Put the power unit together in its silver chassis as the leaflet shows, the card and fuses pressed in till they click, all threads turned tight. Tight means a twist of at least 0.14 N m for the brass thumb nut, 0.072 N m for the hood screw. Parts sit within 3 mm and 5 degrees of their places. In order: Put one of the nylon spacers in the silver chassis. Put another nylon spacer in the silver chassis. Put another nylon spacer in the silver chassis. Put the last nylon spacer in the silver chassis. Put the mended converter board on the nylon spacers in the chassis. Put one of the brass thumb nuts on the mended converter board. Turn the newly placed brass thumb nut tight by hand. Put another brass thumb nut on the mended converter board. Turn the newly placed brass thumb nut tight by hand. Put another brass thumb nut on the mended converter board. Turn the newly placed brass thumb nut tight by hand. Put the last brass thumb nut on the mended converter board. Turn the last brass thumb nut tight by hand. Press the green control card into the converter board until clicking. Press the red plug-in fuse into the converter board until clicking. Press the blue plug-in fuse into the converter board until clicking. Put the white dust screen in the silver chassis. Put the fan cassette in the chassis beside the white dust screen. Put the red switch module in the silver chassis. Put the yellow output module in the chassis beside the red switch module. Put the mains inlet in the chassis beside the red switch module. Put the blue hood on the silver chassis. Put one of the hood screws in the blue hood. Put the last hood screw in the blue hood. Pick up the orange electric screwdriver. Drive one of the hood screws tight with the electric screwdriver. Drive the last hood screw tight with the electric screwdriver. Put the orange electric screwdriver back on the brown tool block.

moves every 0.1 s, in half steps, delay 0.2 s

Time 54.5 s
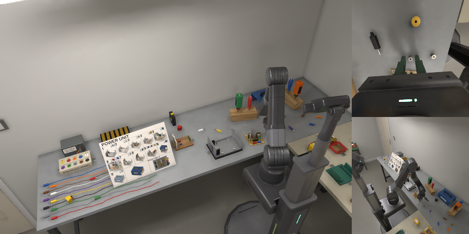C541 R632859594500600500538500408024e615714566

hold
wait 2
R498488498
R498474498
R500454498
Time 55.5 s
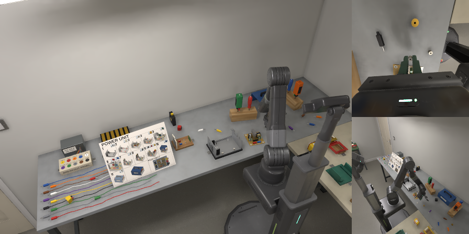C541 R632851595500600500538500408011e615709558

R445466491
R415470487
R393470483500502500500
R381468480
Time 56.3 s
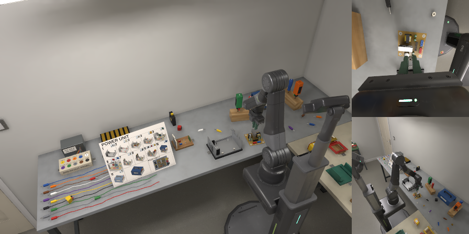C541 R601834590501600500537500407011e602700536

R367480481500502502500
R367488481500502502500
R371494481500502502500
R383494482
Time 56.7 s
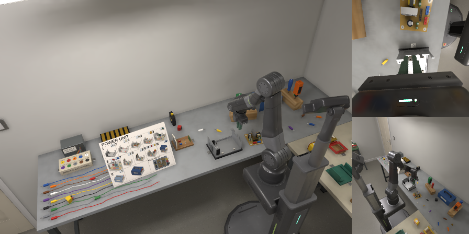C541 R574828586501600500536500407011e595699529

R399496486
R419504489500502502500
R439516491
R462538495
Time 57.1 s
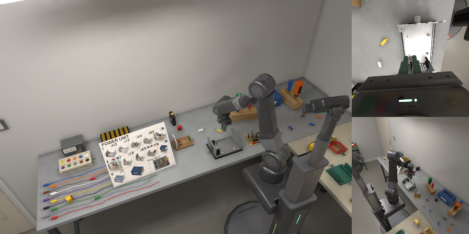C541 R551827582500600501535500406011e585701529

R482560497
R496572500
R502574500
R504566498
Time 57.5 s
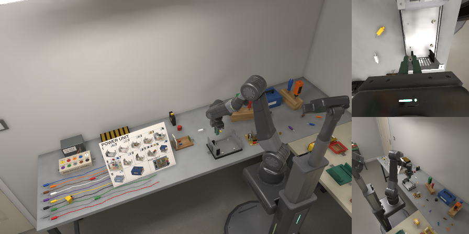C541 R540833581500600500534500406011e576705533

R502556498
R502538500
R502522500
R502508498
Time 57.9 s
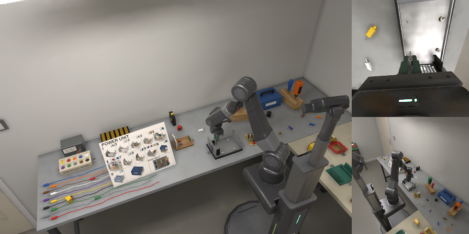C541 R539849581500600500534500406011e566712540

R502502498
hold
hold
hold
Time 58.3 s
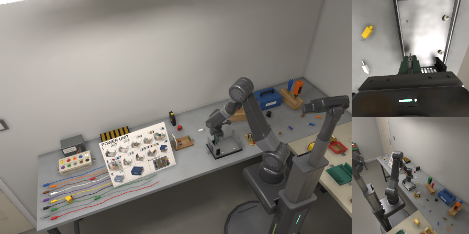C541 R539852581500600500534500406011e564714541

hold
hold
hold
hold
R504498500
hold
hold
R502500498
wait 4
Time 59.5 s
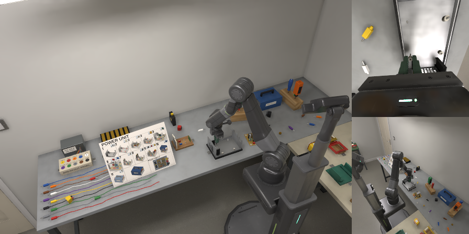C541 R540853581500600500534500406011e564714542

hold
R502500498
R502502498
R502504498
hold
R502502500
R502504500
R502504500
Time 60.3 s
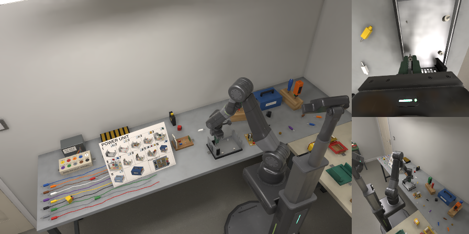C541 R540853581500600500534500406011e564714542

R502504498
hold
hold
hold
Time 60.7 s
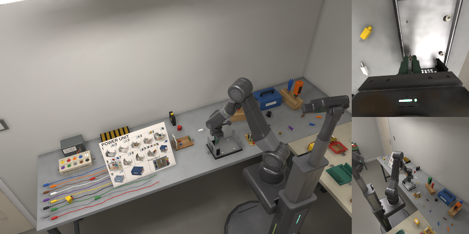C541 R540854581500600500534500406011e563715542

R502504500
R502508500
R502510498
R502508498
R502504498
